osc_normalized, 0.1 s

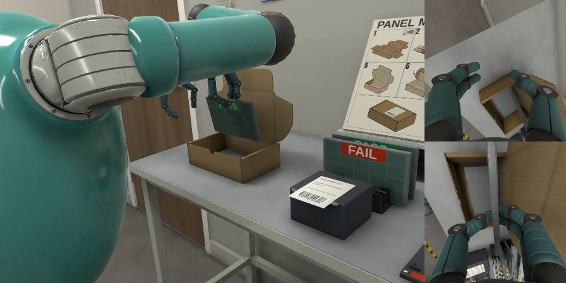R 526 38 993, 27 0 -96, 96 -3 27, 5, tips 0 -11 145, 12 11 146, -12 11 147. L 524 254 951, 34 1 -94, 84 -46 30, 52, tips 0 35 145, 12 -34 147, -12 -34 147. Base. Camera -133 -675 1192, 61 73 -31, 75 -66 -9

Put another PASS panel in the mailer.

[0.031, -0.007, -0.109, -0.004, -0.088, -0.014, 1.00, 0.000, 0.000, 0.000, 0.000, 0.000, 0.000, 0.000, 0.000, 0.000, 0.000, 0.000, 0.000, 0.000, 0.000, 0.000, 0.17, 0.000, 0.000, 0.000, 0.000, 0.000, 0.000, 0.000, 0.000, 0.000, 0.000, 0.000, 0.000]
